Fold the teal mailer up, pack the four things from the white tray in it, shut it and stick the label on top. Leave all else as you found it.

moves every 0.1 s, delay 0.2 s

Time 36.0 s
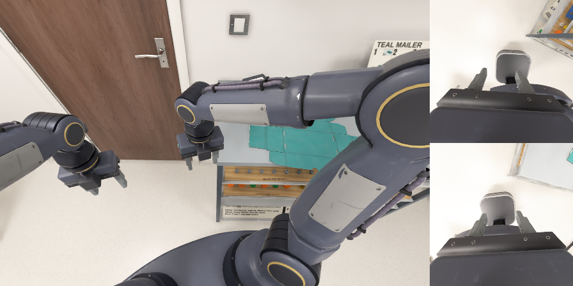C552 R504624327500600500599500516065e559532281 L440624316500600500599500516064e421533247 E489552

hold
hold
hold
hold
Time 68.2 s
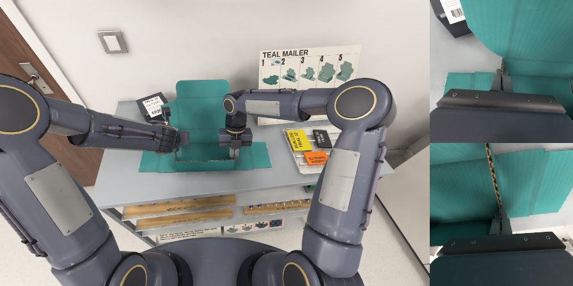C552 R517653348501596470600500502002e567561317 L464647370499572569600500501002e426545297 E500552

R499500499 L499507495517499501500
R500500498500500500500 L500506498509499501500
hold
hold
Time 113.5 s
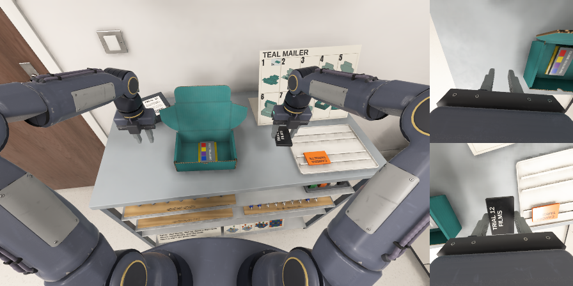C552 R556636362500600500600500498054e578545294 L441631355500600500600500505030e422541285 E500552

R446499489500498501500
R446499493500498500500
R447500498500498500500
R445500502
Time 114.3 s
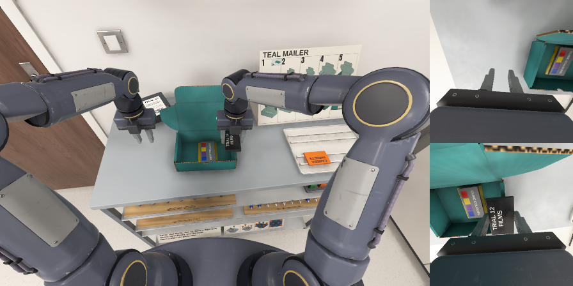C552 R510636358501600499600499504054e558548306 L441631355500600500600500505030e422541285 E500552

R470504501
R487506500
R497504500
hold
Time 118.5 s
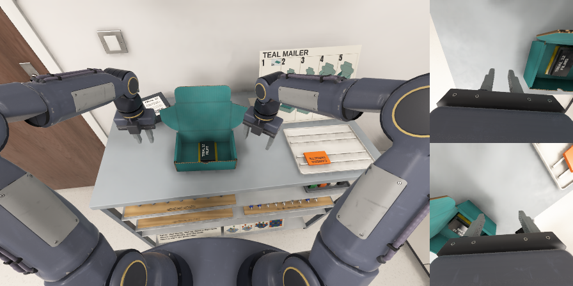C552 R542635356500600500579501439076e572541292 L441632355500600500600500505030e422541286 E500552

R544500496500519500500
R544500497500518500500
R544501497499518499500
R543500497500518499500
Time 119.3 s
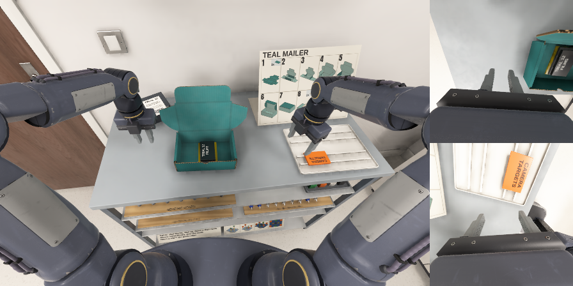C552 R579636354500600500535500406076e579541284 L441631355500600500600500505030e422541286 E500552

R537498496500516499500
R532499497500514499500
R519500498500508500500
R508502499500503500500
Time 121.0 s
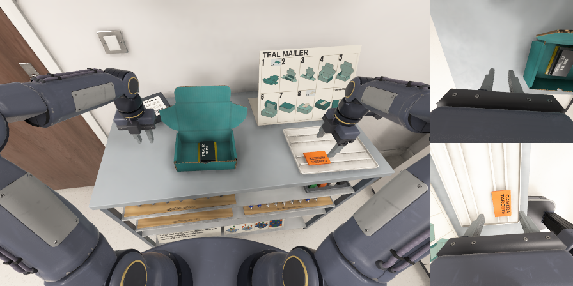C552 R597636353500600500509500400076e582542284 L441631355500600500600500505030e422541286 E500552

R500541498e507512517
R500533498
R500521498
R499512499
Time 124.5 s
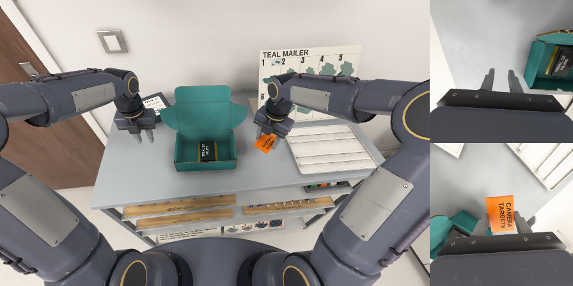C552 R541635356500600499580499440055e571541292 L441631355500600500600500505030e422541286 E500552

R457500502500482501500
R456500503500482500500
R457500503500483500500
R457500503500482500500
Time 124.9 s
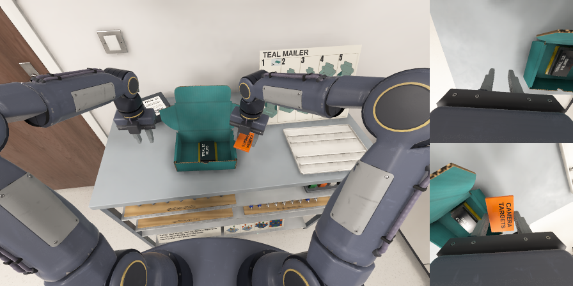C552 R522635357500600500594500465055e564544299 L441631355500600500600500505030e422541285 E500552

R456501502500482500500
R457501503501482500500
R460501502501483501500
R464502502500485501500
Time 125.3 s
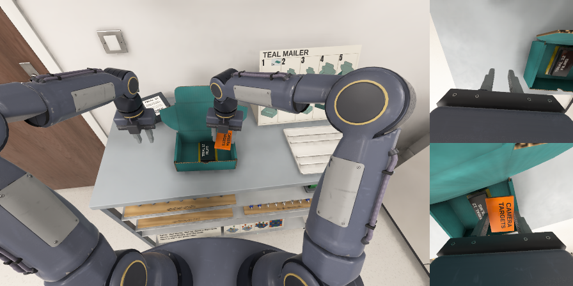C552 R504636359501600500600499490055e555548307 L441631355500600500600500505030e422541285 E500552

R477504501500490500500
R490505500
R498504500
R501501499500500501500
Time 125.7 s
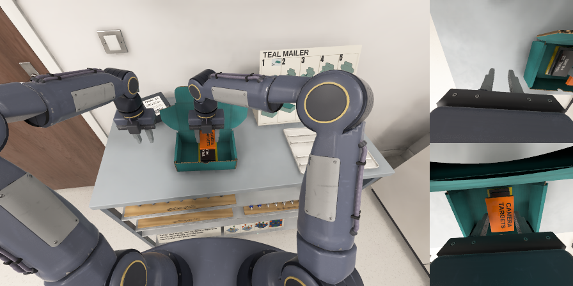C552 R493638360500600500600500506055e548552311 L441631355500600500600500505030e422541285 E500552

hold
R501499499
hold
hold
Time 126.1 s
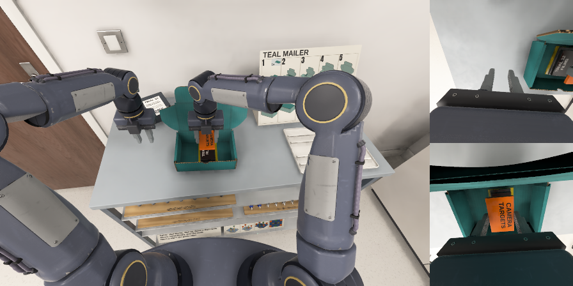C552 R493638360500600500600500506055e548552311 L441631355500600500600500505030e422541285 E500552

hold
R502500499
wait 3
R500517499
R500533499
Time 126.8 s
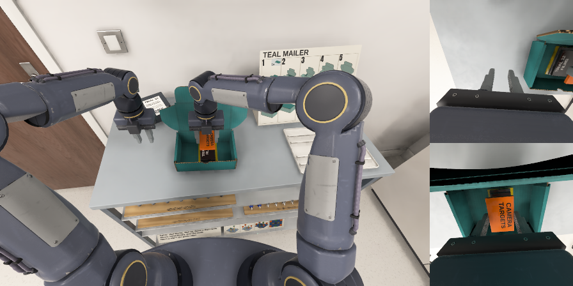C552 R493638360500600500600500506055e549552311 L441631355500600500600500505030e422541285 E500552

R501532499
R501519499501500500514
R501509499
hold
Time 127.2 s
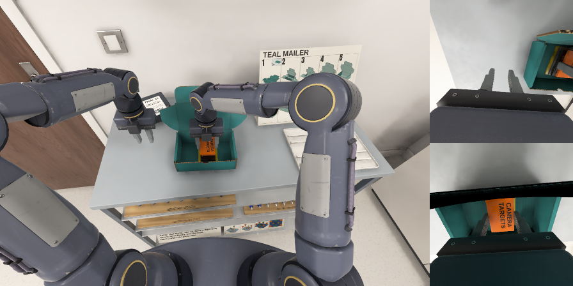C552 R493649360500600500600500506055e547555314 L441631355500600500600500505030e422541285 E500552

hold
hold
hold
hold
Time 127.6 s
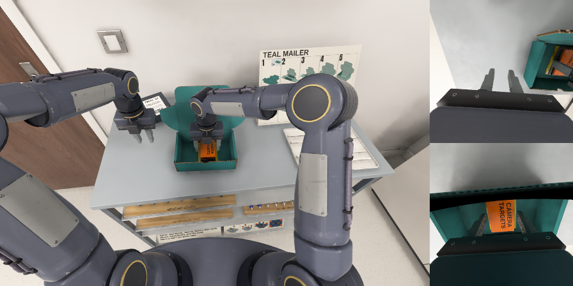C552 R493651360500600500600500506069e546556314 L441631355500600500600500505030e422541285 E500552

hold
R500478500e505497497 L503496499500507499500
R501459502500498500461 L505493498501514499500
R504458501500494501500 L506491498501517498500
R508472499500489501500 L507492498501516498500
R512481499500485502500 L507492499501516498500
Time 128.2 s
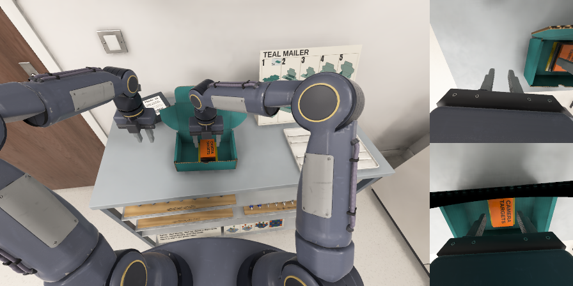C552 R494640361500600501600500508068e550552311 L442630355501600501600499492030e422540284 E500552

R515486499501483502500 L507492498501517498500
R515489498501482503500 L506492498501517498500
R514490497500482502500 L506492498501516498500
R514489498500481502500 L506491498501517498500
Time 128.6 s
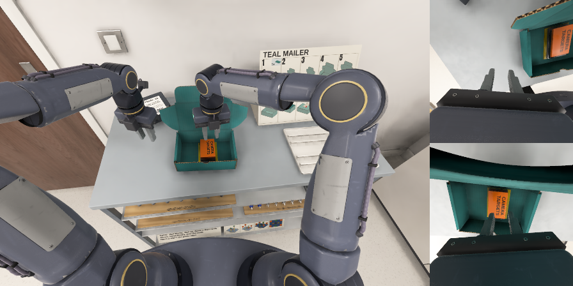C552 R498632360497600501596503529030e556550309 L445627354505600501595496468030e421540283 E500552

R514489497501481502500 L506492498501517498500
R515489497501482503500 L506492498501516498500
R515489498500483503500 L506492498500516498500
R515490498500483502500 L507492498500516498500
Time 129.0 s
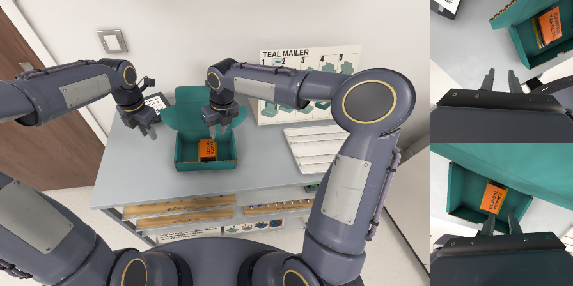C552 R504628360493600500583506555030e564549306 L447623354508600501583494445030e420540282 E500552

R514490497501482502500 L507492498501516497500
R514489497501481502500 L506492497501516497500
R514489497501482502500 L506492497501516498500
R514489498501482502500 L506492498501516498500
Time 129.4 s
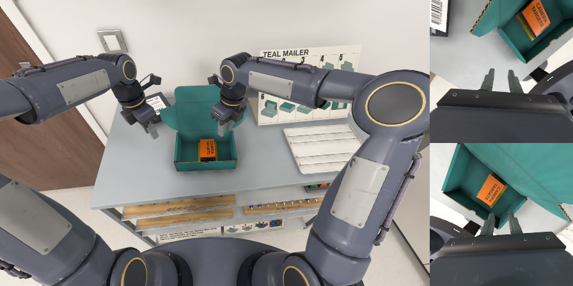C552 R510624359489599499566508575030e570548303 L449620353512599499568491427030e419540282 E500552

R515489497500482503500 L506492498501516498500
R514489497500482503500 L506492498501516498500
R514490497501482502500 L506492498501516498500
R514489497501482502500 L506492498501516498500
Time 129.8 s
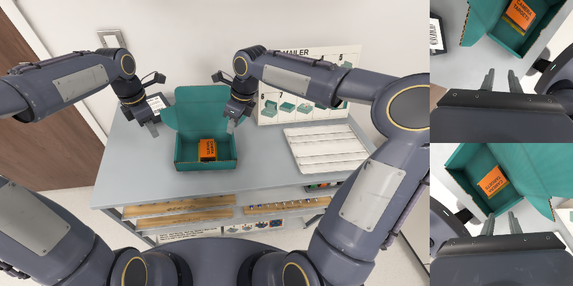C552 R516619358486599496543510590030e575548301 L452617353514599498548491413030e419541282 E500552

R515489497501482502500e512503498 L505492498501516498500
R515489498501482502500 L505492497501517498500
R515490497500482502500 L506492497501517498500
R513490497500484502500 L505493498500514498500
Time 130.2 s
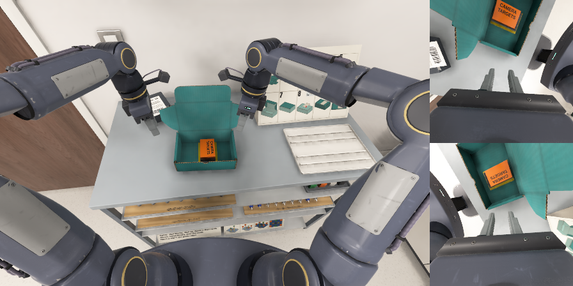C552 R522615358484599494517509598030e580549299 L454614352516599495525491404030e418541283 E500552

R510491498500487502500 L504493498500510498500
R507492498500492501500 L502494498500506499500
R503495498 L501495499
R500497499501499500500
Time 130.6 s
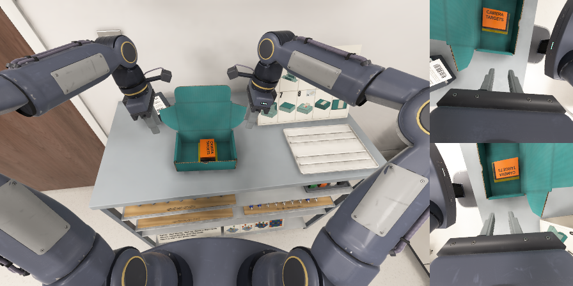C552 R527611357483598490495509599030e582549298 L456611352518598492506491401030e418541283 E500552

hold
R500499499500500500500
hold
hold
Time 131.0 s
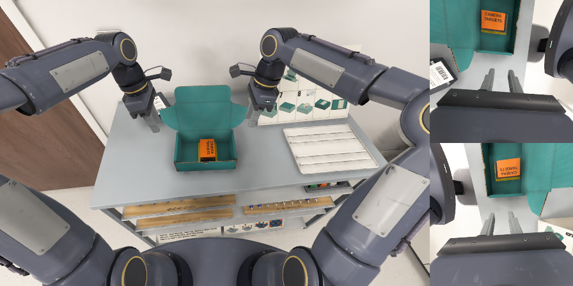C552 R528610357483598490494509599030e582549298 L456610352518598492506491401030e418541284 E500552

R499500517 L499500517500501500500e498509519
R497499535500501500500 L498499536
R496501545499501500500 L497501546
R497502542 L498501543
R497507533 L499506535500501500500
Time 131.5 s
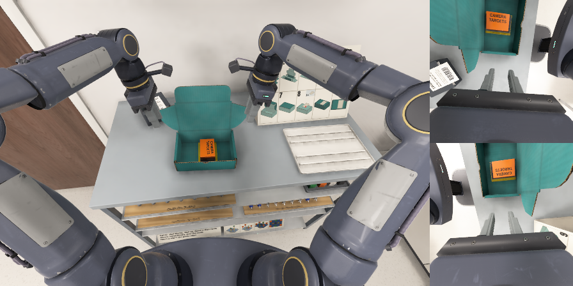C552 R527610367483598490494509599030e577555308 L456610362518598492505491401030e419547295 E500552

R496514525 L501514527
R496519512500501500500 L503519513
R497518501 L504519503
R498511497 L502512498
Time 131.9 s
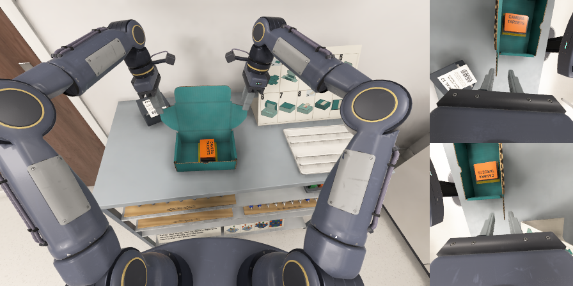C552 R525615380483598489494510599030e571562317 L455615376518598491504490401030e422554306 E500552

hold
hold
R500500499500500500470 L500499499500500500470
hold
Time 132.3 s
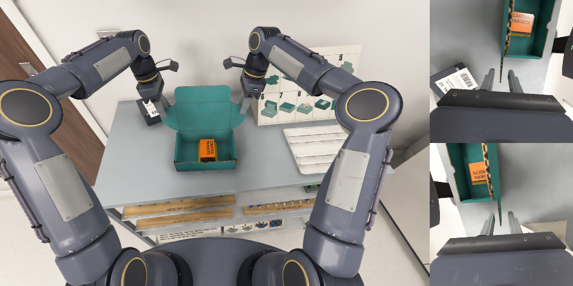C552 R525619380483598489495510599030e572563317 L456619376518598491504490401030e421555307 E500552

hold
hold
hold
hold
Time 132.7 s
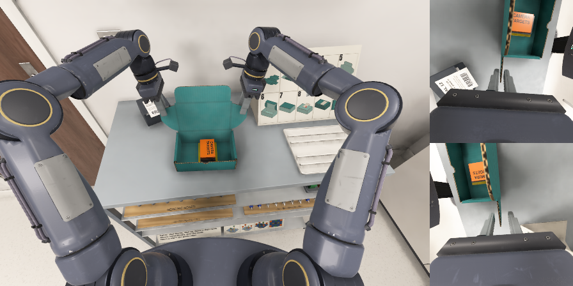C552 R524619380483598489495510599030e572563317 L456619376518598491504490401003e421555307 E500552

hold
hold
R501499499
hold
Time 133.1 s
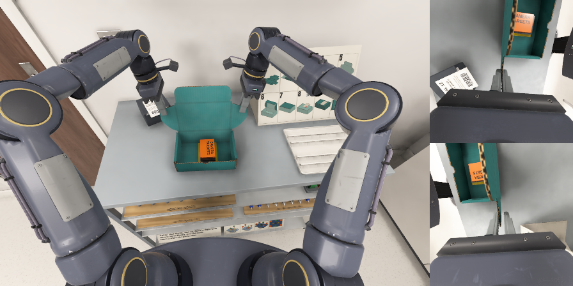C552 R524619380483598489495510599003e572563317 L456619376518598491504490401002e421555307 E500552

hold
hold
R500499496500507499500 L501499496500492501500
R500499494501515498500 L501499493500484502500
R500499492501519498500 L502498492500482502500
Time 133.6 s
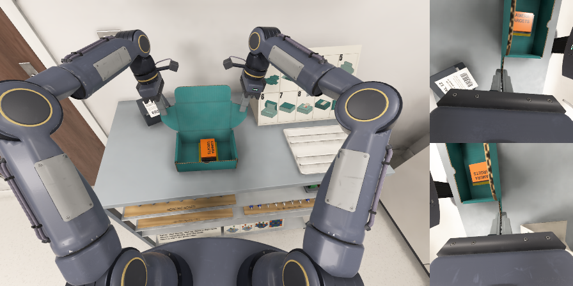C552 R525619380483598490499510599002e572562316 L456619376518598492509490401002e421554306 E500552

R499499492500519498500 L502499492500482502500
R499498492500519498500 L503499493500481502500
R498499492500518498500e502494493 L503499493499481502500
R498498493500519498500 L503499493499481502500
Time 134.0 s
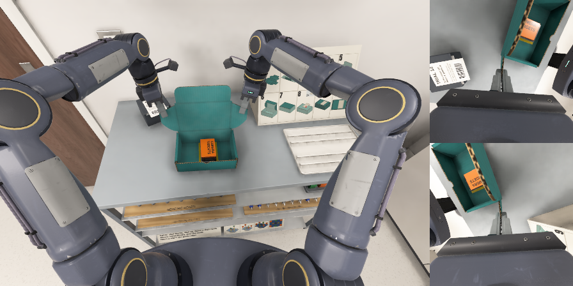C552 R524619377483599495526509596002e574557312 L457619373517599497535491407002e422550301 E500552

R497498493500519498500 L504499493500481502500
R496498493500519498500 L504499493500481502500
R496498493500519498500 L504499493499481502500
R496499494500518498500 L505499494499482502500
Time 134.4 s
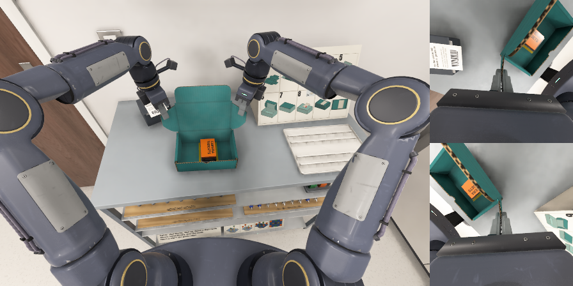C552 R523618374486599500553508585002e574554308 L458618371515599501560492421002e423546297 E500552

R495499494500518498500 L505499494499482502500
R495498494500519498500 L506499494500481502500
R495498494500518498500 L506499495500482502500
R494499495500518498500 L506499496500482502500
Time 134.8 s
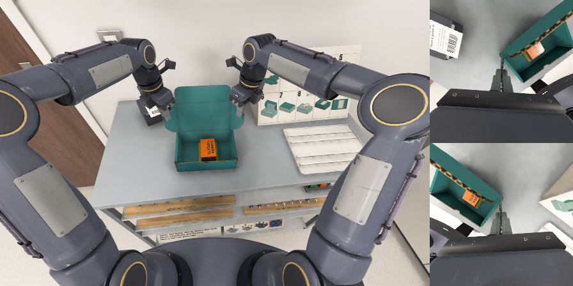C552 R521618372489599504574506567002e571551305 L460618368511599505580494440002e426544294 E500552

R494499495500518499500 L506499496500482502500
R494499494502518499500 L507500495501482502500
R494500492504518499500 L507500493503482502500
R493501491505518499500 L507501492505482501500
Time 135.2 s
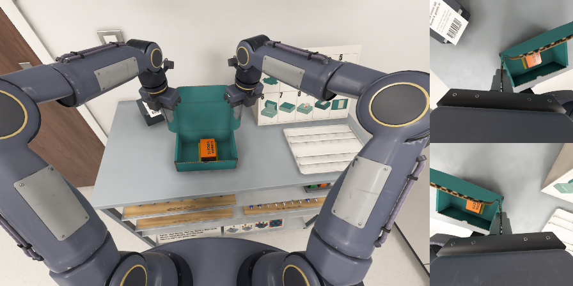C552 R519618371493599507590503544002e568548303 L463618367507599508593497464002e428542292 E500552

R493502491507516500500 L507502492507483501500
R494503491509515501500 L507503491509484501500
R494504489510515501500 L507504490510485500500
R495505489511513502500 L506506489511488500500
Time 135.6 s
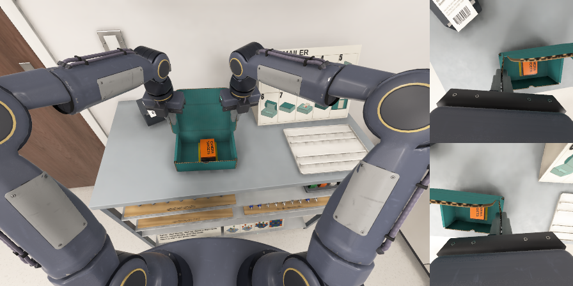C552 R517619368496598519598500520002e567543297 L465619364501598520599501490002e430538286 E500552

R496506489513511502500 L505507489513490499500
R497508488514508502500 L504508488514492499500
R498509487515506502500 L503510488516494500500
R499511487516503501500 L502511488516496500500
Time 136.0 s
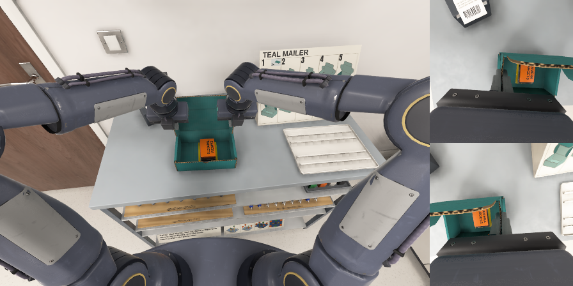C552 R515622363498592539600501503002e566538288 L467622360498592539600500506002e430535277 E500552

R500511488516501501500 L501511488516498500500
R500512489516501501500 L501512489516500501500
R500512490515500500500 L501512490515500501500
R500511492512500500500 L501510492512500500500
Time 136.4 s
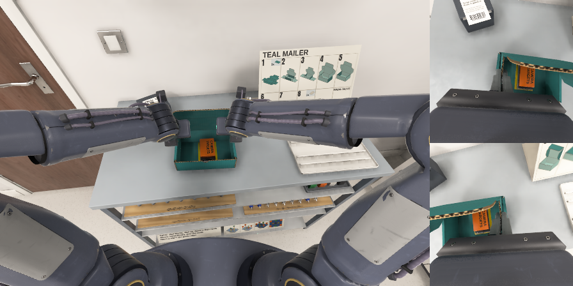C552 R515626359498579561600503500002e564535281 L468626356496579561600498510002e431533271 E500552

R500509494509500500500 L501508494509500500500
R500505496 L502505496
R500503498501500500500 L501502498501501500500
R500502499499500500500
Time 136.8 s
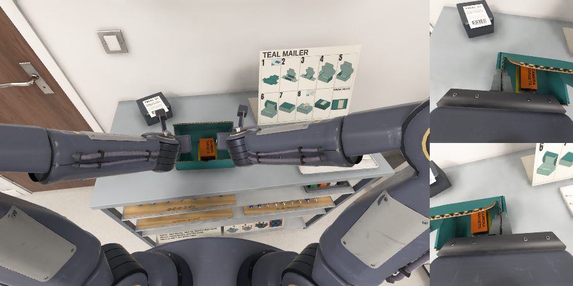C552 R515629357497569573600503500002e562534280 L468629354495569572599497510002e433533272 E500552

R500501499
hold
L500499499500500500500
hold
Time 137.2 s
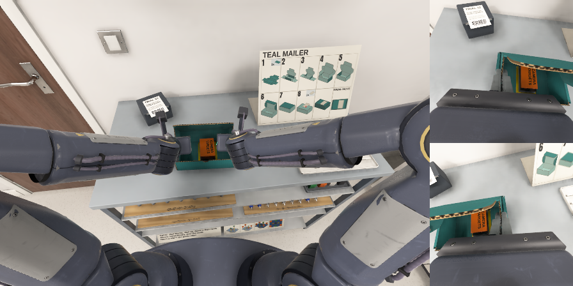C552 R515629357497569573600504500002e562534280 L468629354495569573600497509002e433533272 E500552

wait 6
L500499499500500500516
hold
R500501499
hold
L500499500500500500512
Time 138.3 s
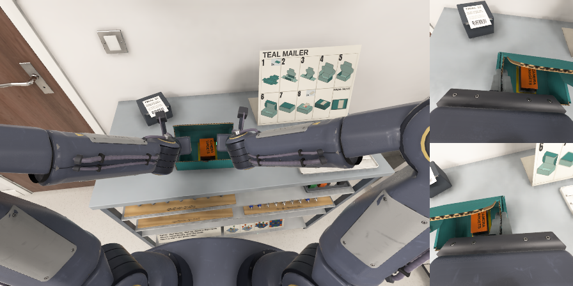C552 R515629357497569573600504500002e562534280 L468629354495569572600498509012e433533272 E500552

L500493493498500498500
L500484482497500496500
L497483481494501492500
L494491489491501489500
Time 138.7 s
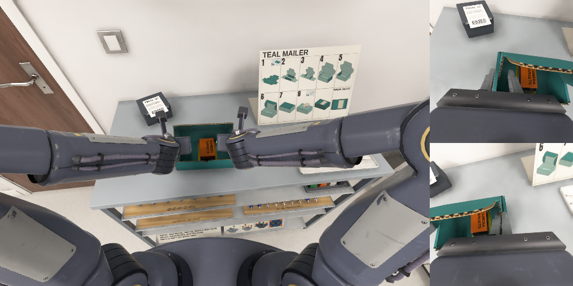C552 R515629357497569573600504500002e561534280 L468627352496570571599496509030e429533266 E500552

L492497497489501487500
L493498499489501485500
L493497499490501485500
L493497498490501486500
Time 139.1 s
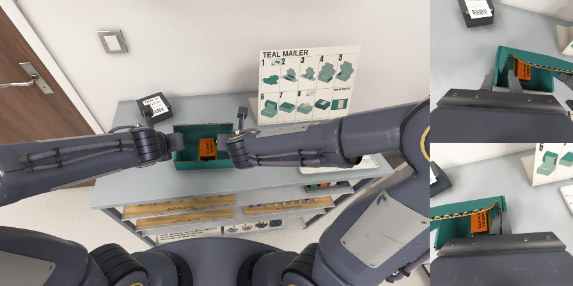C552 R515629357497569572600504500002e562534280 L465624348510579561598481509030e423534258 E500552

L493497497490502487500
L493497497490502486500
L493496498489501485500
L493495498489501484500
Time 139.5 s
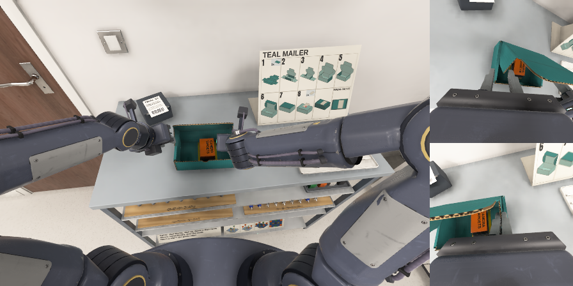C552 R515629357497569572600504500002e562534280 L462623347527583549592463512030e421534256 E500552

L494495497490502484500
L495495498490502484500
L496494498489502485500
L497493499489501485500
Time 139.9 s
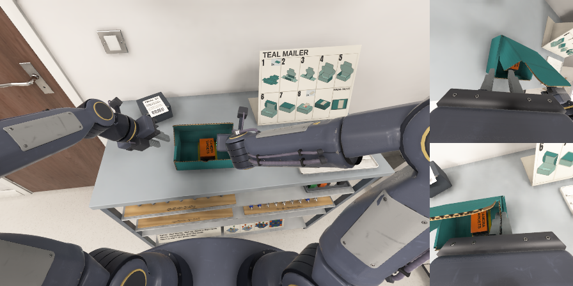C552 R515629357497569572600504500002e562534280 L459621347547581535581445518030e422534260 E500552

L498492500489501485500
L499492500489501485500
L499491500489501485500
L498491500489502485500
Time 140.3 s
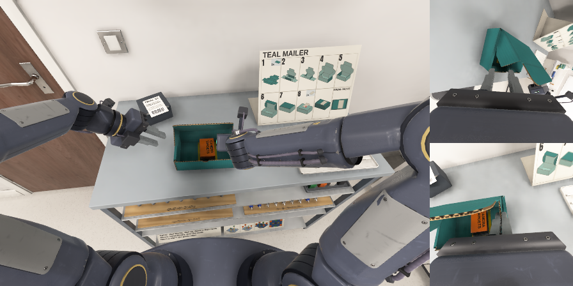C552 R515629357497569572600504500002e562534280 L457618347565573522568432527030e422535268 E500552

L498491500489502485500
L498491500489501485500
L498490500489501485500
L498490500490501485500
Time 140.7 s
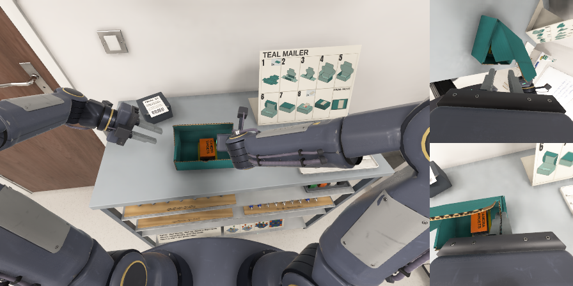C552 R515629357497569572600504500002e562534280 L457615347580560509553424538030e421538278 E500552

L500491500490501485500
L503493501489501485500
L506495501489501485500
L508496501489501484500
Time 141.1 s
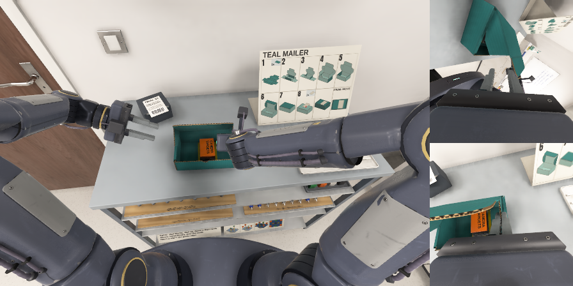C552 R515629357497569572600504500002e562534280 L456611347591541500536421549030e419542286 E500552

L508497501489501484500
L508497502489502485500
L509496502489502485500
L509496502489501485500
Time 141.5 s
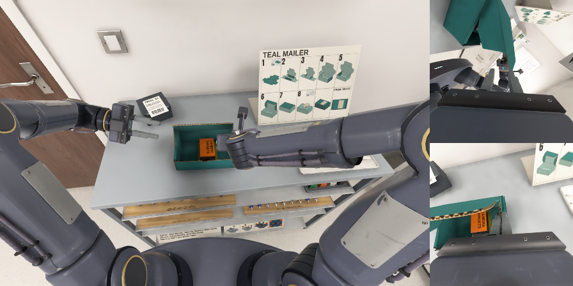C552 R515629357497569572600504500002e562534280 L459610348598519493519424562030e416548296 E500552

L508497502489501485500e499516520
L507497502490501485500e498516518
L509496502490501486500e492517514
L511496502491501488500e488515509
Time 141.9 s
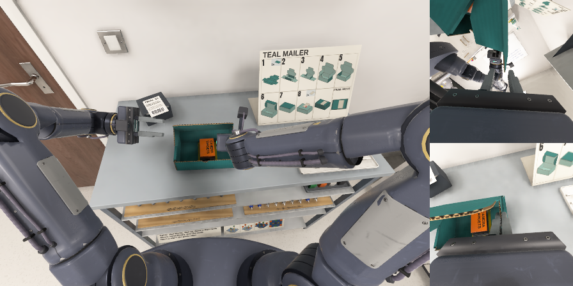C552 R515629356497569572600504500002e562534280 L462608350599496490505432573030e415555303 E500552

L515495500493501491500e489511504
L521495498e495504500
L520495497
L512496498
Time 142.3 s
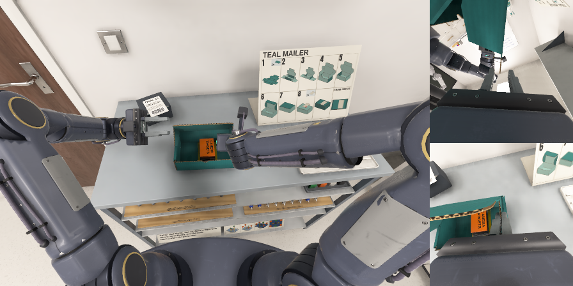C552 R515629356497569572600504500002e562534280 L468607351597479490496441581030e412559305 E500552

L504498499500499500500
hold
L500500499500500500470
hold
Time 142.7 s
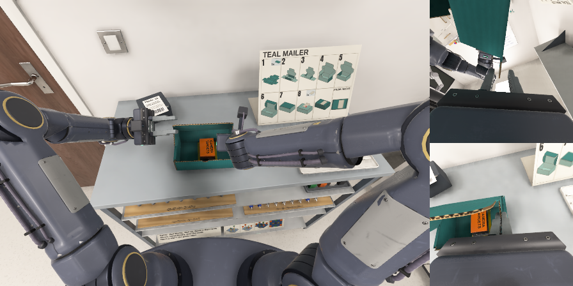C552 R515629357497569572600504500002e562534280 L472605350597479491495442581030e412558305 E500552

hold
hold
hold
hold
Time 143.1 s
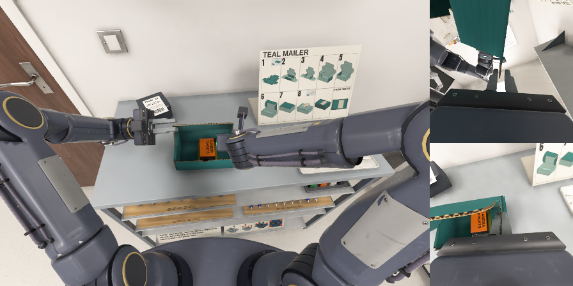C552 R515629357497569572600503500002e562534280 L472606350597479490495442581003e412558305 E500552

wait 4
L501498499
hold
hold
hold
